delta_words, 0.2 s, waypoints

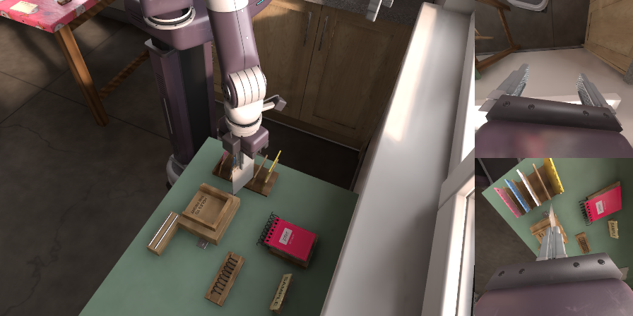R 14 611 460, 1 100 2, 73 1 -68, 1. L 419 524 958, 0 100 0, 66 0 75, 94. Base. Camera 796, 0 79 61, 100 0 0

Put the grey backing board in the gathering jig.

R left 24 up 4 near 2 tipnear 2 cw 26 tipright 6 close 1 L left 1 away 1 tipaway 0
